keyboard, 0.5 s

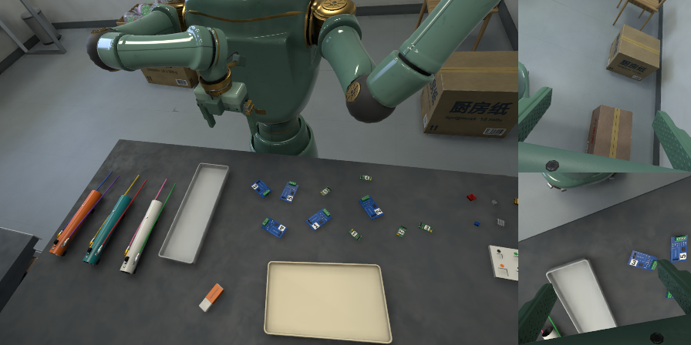R -151 483 502, 0 100 0, 93 0 -36, 110. L 366 276 554, 28 70 65, 96 -18 -22, 110. Camera 664, -14 80 58, 99 17 0

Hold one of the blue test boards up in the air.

L> a99 r107 w12 i31 q35 l4
